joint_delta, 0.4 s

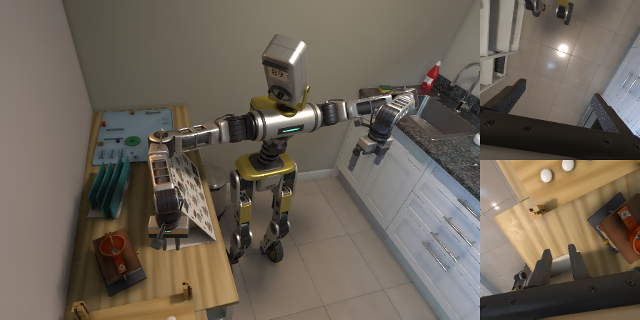R joints 121 80 -114 78 -87 97 15, 397 -549 209, 0 0 -100, -31 -95 0, 28. L joints 131 45 -101 108 -57 99 -117, 364 173 344, 0 0 -100, 0 100 0, 110. Torso joints 480. Base. Camera 949 -608 1047, -68 32 -66, 36 93 8

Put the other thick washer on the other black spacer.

R500500500499501500498500 B500500483
